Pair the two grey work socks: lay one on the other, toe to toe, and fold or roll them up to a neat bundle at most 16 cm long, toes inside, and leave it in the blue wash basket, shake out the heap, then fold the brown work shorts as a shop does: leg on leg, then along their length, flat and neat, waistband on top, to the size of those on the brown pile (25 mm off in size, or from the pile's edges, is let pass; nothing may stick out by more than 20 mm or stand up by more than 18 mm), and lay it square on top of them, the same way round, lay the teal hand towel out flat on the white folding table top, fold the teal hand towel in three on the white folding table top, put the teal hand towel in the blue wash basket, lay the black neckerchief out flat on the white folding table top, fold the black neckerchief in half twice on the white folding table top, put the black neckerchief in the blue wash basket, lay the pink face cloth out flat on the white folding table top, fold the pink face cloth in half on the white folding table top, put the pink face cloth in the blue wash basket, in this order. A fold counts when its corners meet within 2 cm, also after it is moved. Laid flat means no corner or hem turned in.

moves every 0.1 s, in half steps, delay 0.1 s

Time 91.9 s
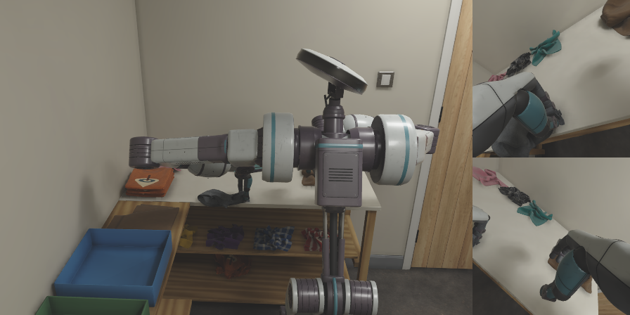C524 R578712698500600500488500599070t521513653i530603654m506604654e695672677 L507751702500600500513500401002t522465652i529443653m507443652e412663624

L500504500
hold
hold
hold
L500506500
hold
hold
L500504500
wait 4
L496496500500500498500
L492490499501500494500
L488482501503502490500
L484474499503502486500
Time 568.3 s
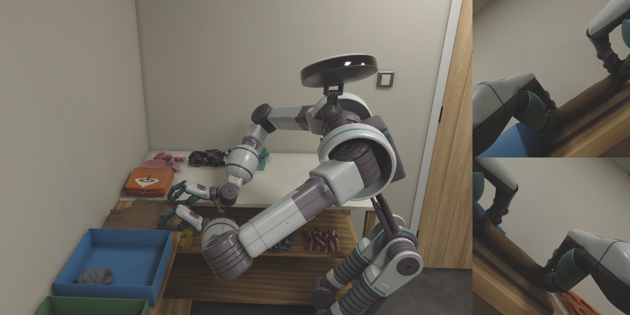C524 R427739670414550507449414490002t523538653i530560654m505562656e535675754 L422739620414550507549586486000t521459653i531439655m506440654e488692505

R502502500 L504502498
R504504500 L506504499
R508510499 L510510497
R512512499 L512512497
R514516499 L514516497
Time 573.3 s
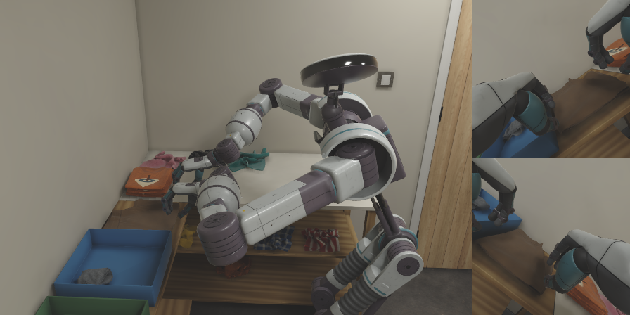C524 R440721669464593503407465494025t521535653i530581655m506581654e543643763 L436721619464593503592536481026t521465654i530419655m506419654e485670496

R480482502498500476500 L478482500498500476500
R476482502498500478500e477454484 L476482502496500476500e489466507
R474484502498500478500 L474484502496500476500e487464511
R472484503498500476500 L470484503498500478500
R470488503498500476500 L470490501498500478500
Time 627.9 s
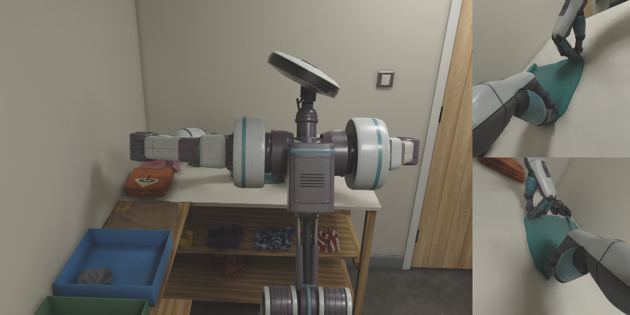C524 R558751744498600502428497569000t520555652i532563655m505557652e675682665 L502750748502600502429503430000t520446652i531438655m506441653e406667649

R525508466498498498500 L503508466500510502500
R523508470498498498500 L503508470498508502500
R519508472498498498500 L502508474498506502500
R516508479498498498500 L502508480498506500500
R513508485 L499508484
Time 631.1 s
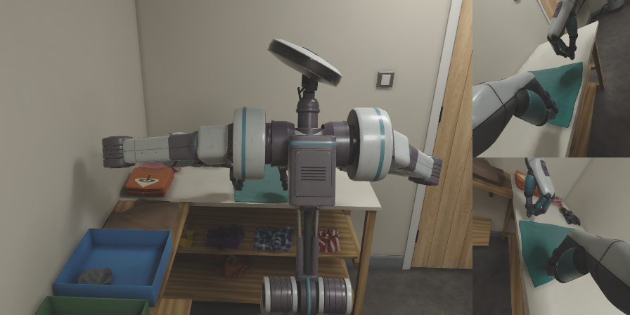C524 R558736698499600503428497569000t520555652i532563655m505557652e685689639 L499736701502600503423503436000t520446652i531438655m506441653e390656615

R500456500e488466475 L500456500e507470487
R500458500e488466475 L500458500t502498499i500502498m500499500e507470487
R500462498t502508497i499494497m501499499e486466475 L500460500t502493498i500505498m500502499e509474485
R500464498t502508498e485470471 L500464498t503491497i500507497e510478483
R500470496498500500500t502507498i500495498m500498499e483474466 L500472496t502492497i499506498e512484481
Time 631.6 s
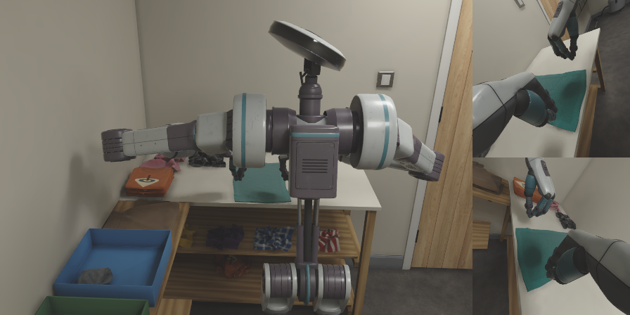C524 R558725698499600504427496569000t519553653i530565655m506564654e682680632 L499724702502600503423504436000t520447653i530435655m505437654e392649612

R499486492496500500500t502503499i501497499m500499500e479480462 L499486492498498502500t502498499i500502499m500500499e514492479
R499504492496502500500t502500499i501499500m499500500e483502468 L499504492496498502500t501500500i500501500m501500500e513508485
R499514494e490514481 L499512494e507514493
R500516496498500500500t501501499m500499499e497518494 Lt501498499m500501500
Rt501502499i500498499m501499500 Lt501499499
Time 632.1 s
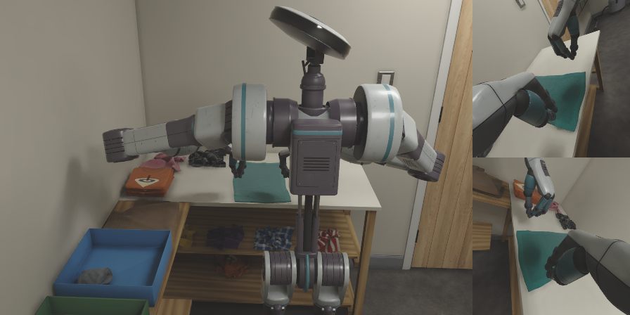C524 R558725696499600501428499569000t520551652i531565655m505564654e679680626 L499724699501600500424501436000t520448653i531435655m506436654e395650609

Li500501499
R500498498 L500500498t501498499
R498498498502502500500t501496501i500505501m500506501 L500500498502498498500t501505501i500494501m500494501
R498498498504506502500t501479502i501520502m499517501 L500498496502496498500t501521502i501478503m500483502
R497500494504512502500t501470502i502531502m500531503 L501502494504490496500t501530501i501469501m499469502
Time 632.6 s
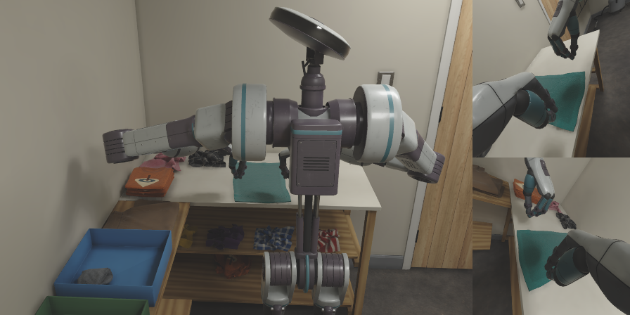C524 R558723697499600502428497570000t520549653i531568655m506567655e679681625 L499723700502600502424503435000t520451653i531432655m506433655e394649608

R495502492508516505500t500468500i499531500m500529500 L503504490507486495500t500531500i500469500m500470500
R493506489510520505500t500481499i498518498 L503508488508480495500t500519499i499483498m501482498
R493510487512522505500m500509498 L503510486511478493500m501491498
R493514489511524507500 L501514488513478493500
R493518489511524507500 L501518488513478493500t501501500i499501499m500498500
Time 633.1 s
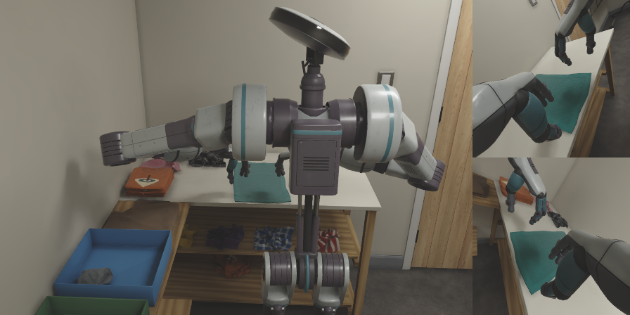C524 R556725695495599510441489580064t521515653i530601655m506600655e677689618 L500725698506599509435511425065t520485653i531399655m506400654e392651601

R493520489512524505500 L501520488511476493500t501500500
R495522490512524505500 L501522488511476493500
R495524492512526505500 L501524490513478493500
R497526492512526505500e476542458 L501526490513478493500
R495528492514524505500e476542458 L501528492511478493500
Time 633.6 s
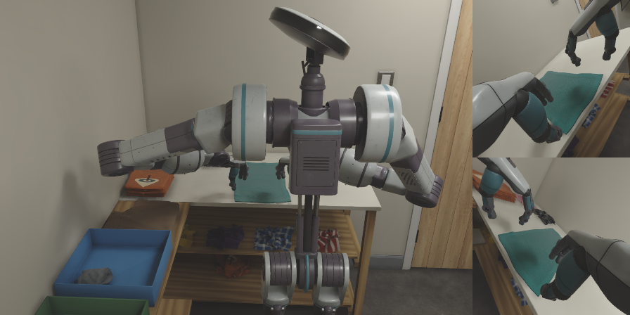C524 R555731693493598520461478590066t521515653i530601655m506601654e671700607 L500731695509598520453522415065t521485653i530400654m506399654e393659593

R497528492514524505500 L501528494511476493500
R497534490512524505500 L501534492512476495500
R497532494512524503500 L501530494514478497500
R499538494514524499500 L501536494514478499500
R499542494514524497500 L501542494514478499500
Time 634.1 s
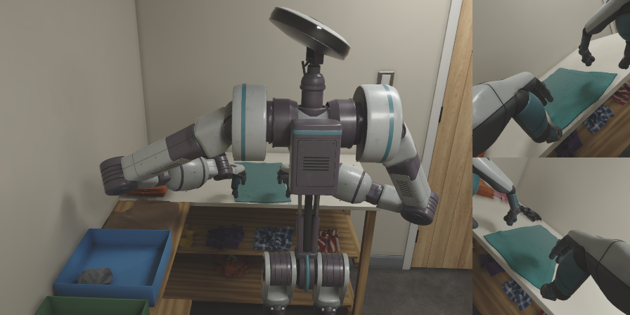C524 R554738691494595532482468593066t521515653i530601655m506601654e663711596 L500738694509594532472533410065t521485653i530400654m506399654e398673584

R497544494512522497500e457536464 L501544494512480499500
R496540496510520497500e460528470 L500540496512484501500
R498534498508516497500e468522477 L500532498510488503500
R496526498508512499500e476516482 L500526498506490503500
R500516498 L500516498502494500500
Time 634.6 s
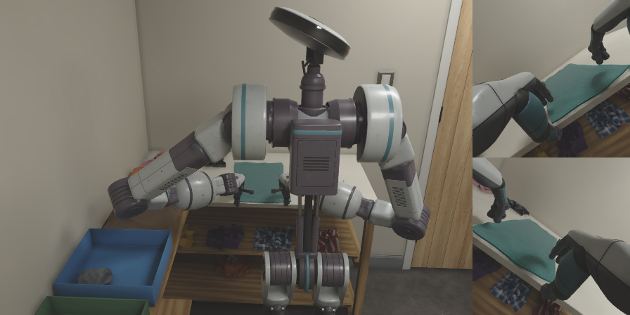C524 R554748691502591541497459591066t521515653i530601655m506601654e655718588 L500748693504591541485541410065t521485653i530400654m506399654e406686575

R500506500
hold
hold
hold
hold
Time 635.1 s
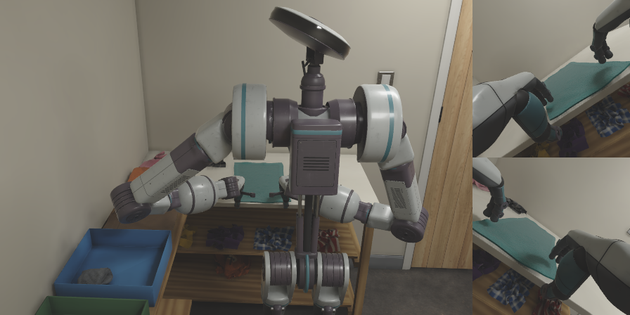C524 R554749691503591542499458591066t521515653i530601655m506601654e654719588 L500749693503591542486542410065t521485653i530400654m506399654e406687574

R500504500 L502506500
R500510500 L502512500e504506500
R500516500 L502516500e504506500
R500514500 L500514500502498500500e506508499
R500512500500502500500 L502512500
R500514498 L502514498
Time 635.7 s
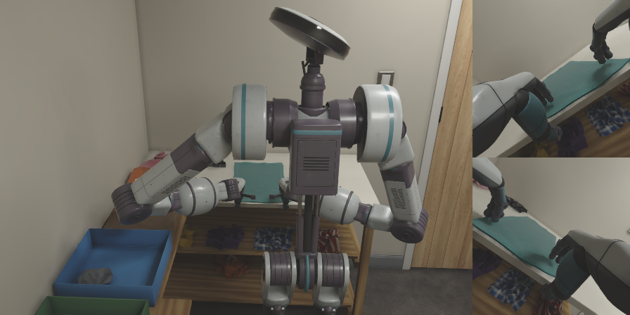C524 R554752691503591542499458591066t521515653i530601655m506601654e654719587 L501752693503590543487543410065t521485653i530400654m506399654e408689574

hold
R500504500
L500500500
hold
hold
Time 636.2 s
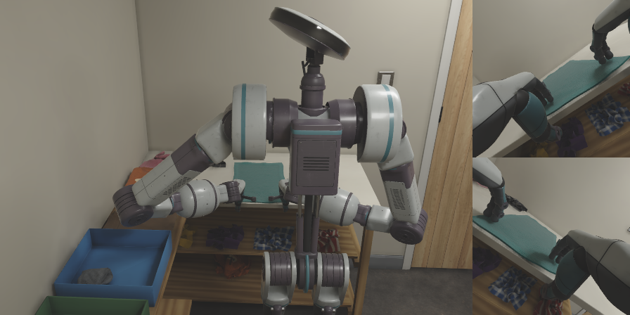C524 R554754691503591542500458591066t521515653i530601655m506601654e653720586 L501754693503590543487543410065t521485653i530400654m506399654e408690574

L500502500
R500502500 L500504500
R500504500 L500504500
R500506500 L500504500
R500504500 L500504500
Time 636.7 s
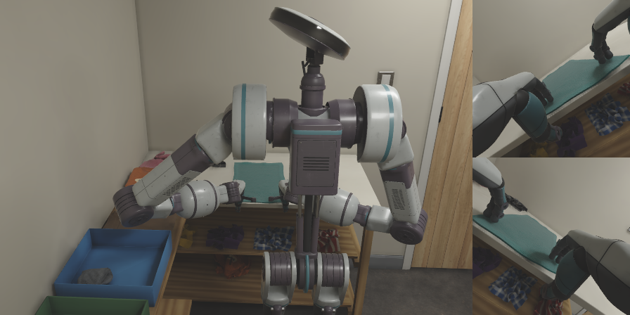C524 R554754691503591542500458591066t521515653i530601655m506601654e653720586 L501754693503590543487543410065t521485653i530400654m506399654e409690573

R500504500 L498504500
hold
L500502500
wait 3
R500502498 L500502498
R501504494 L499504494
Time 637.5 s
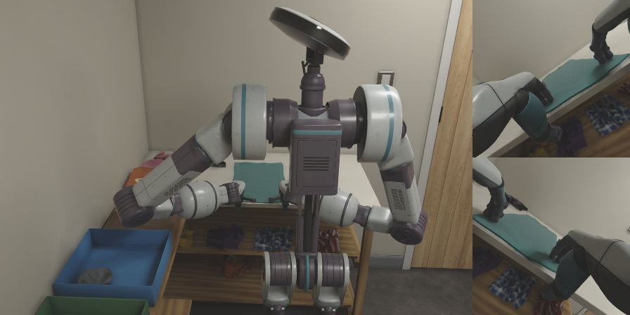C524 R554755691503591542500458591066t521515653i530601655m506601654e653720586 L501755693503590543487543410065t521485653i530400654m506399654e409690573

R499506488 L499504488
R498504482 L499504484
R498504478 L498504482
R498506478i500499500 L498504480m500502500
R498504478 L498504478
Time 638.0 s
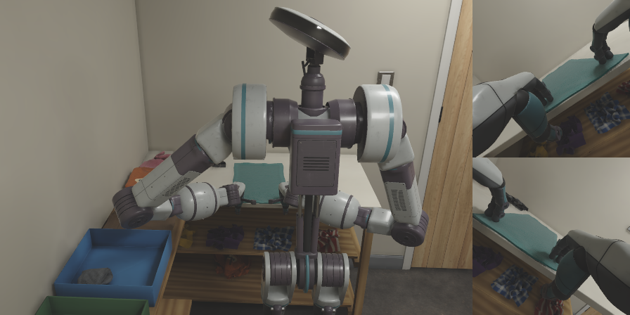C524 R554756687503591542500458591067t521515653i530602655m506602654e653720583 L501756689503590543487543411067t521485653i530399654m506398654e408690570

R498504476m500498500 L498504478m500503500
R498504474i500498500 L498504478i500501501
R498504476m500497500 L498504478m500504500
R498504478 L500504480i501502500
R498504482i499497500m500496500 L499504484i501503500
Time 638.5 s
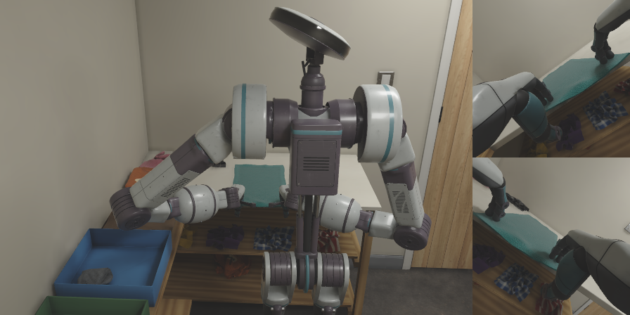C524 R553756681503590543500457590067t521515653i530602655m506602655e654721578 L500756684503590543487543411067t521485653i530397655m506398655e407689566

R497504486 L499504488i500503500m500504500
R499504490 L499504490i500503500m500505500
Ri500497500m500496499 Li500503500
Rm500495499
Lm500505499
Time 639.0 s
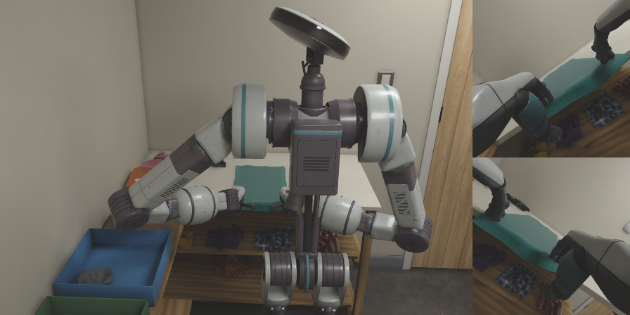C524 R553756678503590543500457590066t521515653i529601655m506602654e654721576 L500756681503590543487543411066t521485653i530399655m506399655e407688565

hold
Ri501497500
Li499502499
hold
Rm501497500
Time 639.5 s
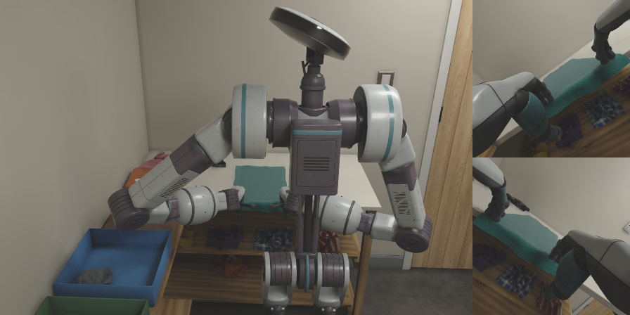C524 R553756678503590543500457590066t521515653i530600655m506601654e654721576 L500756681503590543487543411065t521485653i530400654m506400654e407688565

hold
Lm500503500
hold
Rm500497501 Li500500501
hold
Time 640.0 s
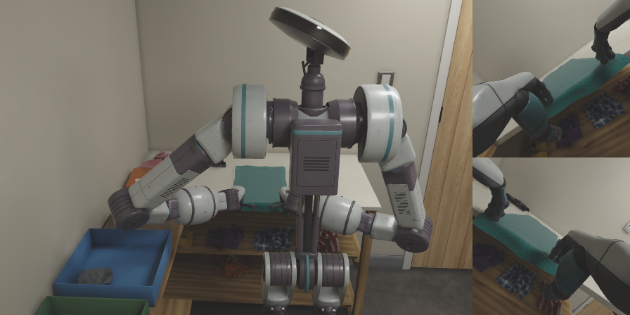C524 R553756678503590543500457590065t521515653i530600655m506600655e654721576 L500756681503590543487543411065t521485653i529400655m506400654e407688565

Li501500500
Ri499498500
R498506500m500498500 Li501499500
hold
Rt501501500i500498499m500496499 Lt500499500i500501500
R498506500500498500500t501505500i500495500m500498500 L500506500502500500500t500495500i500505500m500505500
R498506500504498500500t500508500i500492500m500499500 L500506500506500501500t500492500i500508500m500501500
R498506500512498499500t500510500i500489500 L498506500512500499500t500489500i500511500
R498506500518500500500t500501500i500498500m500498500 L498506502518500498500t500496500i500503500m500503500
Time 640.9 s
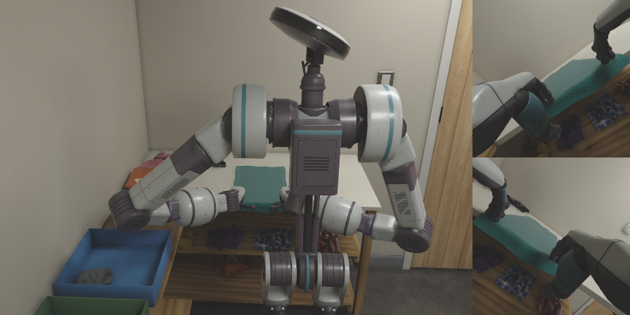C524 R553756678503588547499453588055t521522653i529595655m506599655e655721575 L500756682503588548487548413054t521477653i530405655m506401654e408689562

R500506500524500498500t501509499i500493499m500493499 L498506502524500498500t500502500m500501500
R500506502528500498500t499500500i500499500m500497500e503500484 L500504504528500498500t500501500i500503500m500503500
R502506504532498497500t500503500m500496500 L500504502530500497500t500497500i500505500m500505500e541534447
R500508504532498497500t500501500i500502500m500495500 L500506504532500497500
R500510502532500499500 L500510502532500499500t500496500m500505500
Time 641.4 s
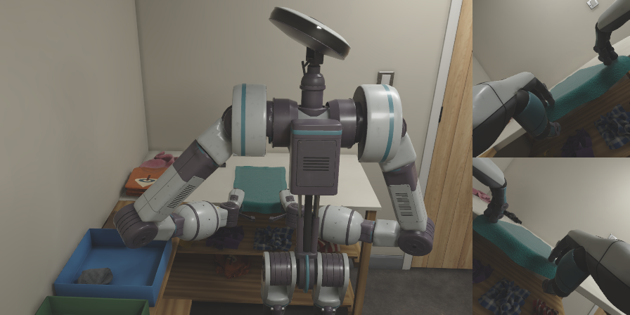C524 R554756680504573568498432573046t521526653i529593655m506593654e655721571 L500756683505574568488568427046t521475653i530411655m506406654e416697549

R498510502532500499500t500499500i500499500m500499500 L502512502532500499500m500505500
R500510502532500497500t501511498i500490499m500497499 L500510502532500497500t500496499i499504499m500501499
R500510504530500497500t500499500i501500500m500499500 L502508504532500497500t501485497i499512498m500504499
R500510504528500498500t500499500i500499500m500498500 L500508504530500499500t500500501i500499500m500502500
R498508502526500498500t500502500i500497500m500499500 L502508502526500498500t500504501m500501501
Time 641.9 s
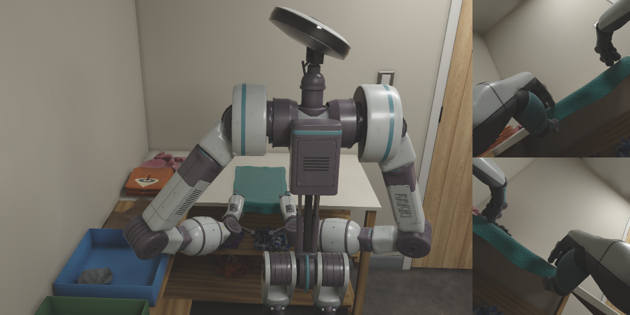C524 R553757681505552585496415552041t522529653i530590654m506589654e651723571 L500757685506552585489585449030t522465652i529418654m506412654e423703548

R500506502520500500500t501515497i500488498m500495499 L502506502520500498500m500500501
R500504500514500499500t500499500i500500501m500499500 L502504502514500499500i500498500
Ri500504501m500501501 L500502500508500501500
Rt499491502m500502501
R500500502500500500500
